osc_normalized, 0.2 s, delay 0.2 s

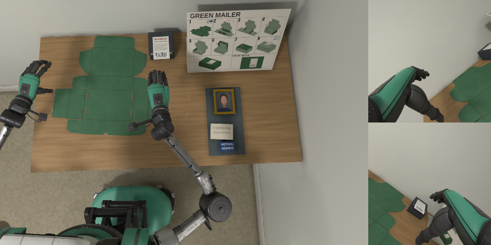R 670 -236 1015, 52 9 -85, 84 11 53, 96, tips 15 -12 123, 21 106 124, 4 106 125, -13 107 122, -28 104 102. L 725 203 989, 59 -16 -80, -78 16 -61, 96, tips 15 12 123, 21 -106 124, 4 -106 125, -13 -107 122, -28 -104 102. Base. Camera 364 -351 1928, 18 0 -98, 0 -100 0

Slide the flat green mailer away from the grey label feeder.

[0.248, 0.042, -0.189, 0.019, -0.183, 0.035, -1.00, 0.000, 0.000, 0.000, 0.000, 0.000, 0.000, 0.000, 0.000, 0.000, 0.000, 0.000, 0.000, 0.000, 0.000, 0.000, 0.157, 0.026, -0.174, -0.019, -0.122, -0.037, -1.00, 0.000, 0.000, 0.000, 0.000, 0.000, 0.000, 0.000, 0.000, 0.000, 0.000, 0.000, 0.000, 0.000, 0.000, 0.000, 0.000, 0.000, 0.000]
